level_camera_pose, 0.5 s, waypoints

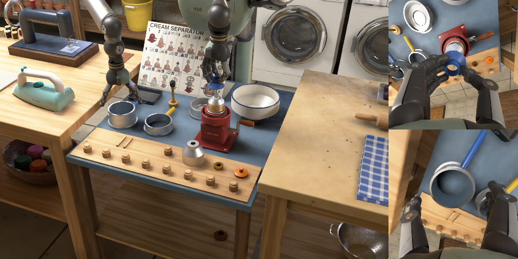R -302 914 1497, 1 100 0, 97 -1 23, 126, tips 0 -76 145, 23 74 146, 0 74 147, -23 74 146. L 74 744 1367, -2 100 3, 67 4 -74, 26, tips 0 21 144, 23 -16 145, 0 -23 147, -23 -15 145. Base. Camera 1010, 0 58 82, 100 1 0
R425728624501600500597499523126t500500500i500500500m500500500r500500500 L518686592498600503567504426026t500500500i500500500m500500500r500500500 B500500500

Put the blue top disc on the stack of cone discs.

Ri500499500 L519697591495600507566509426011t500495498m500510497
